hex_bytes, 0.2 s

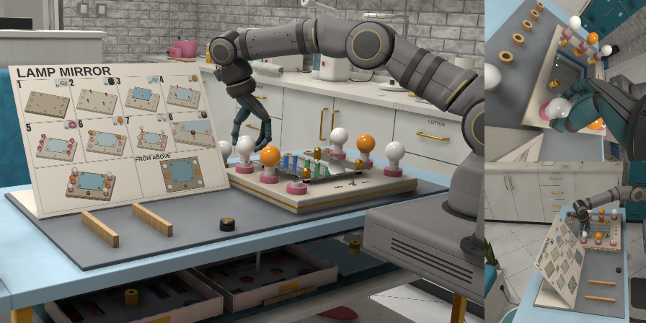R 22 289 1329, -26 96 -4, 95 26 15, 34, tips 13 13 105, 21 60 106, 5 60 106. Base. Camera 1234, 1 24 97, 100 -4 0

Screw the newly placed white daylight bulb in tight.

8057FC8047E87ED7A2C267F079181681384B81280383B816800800800
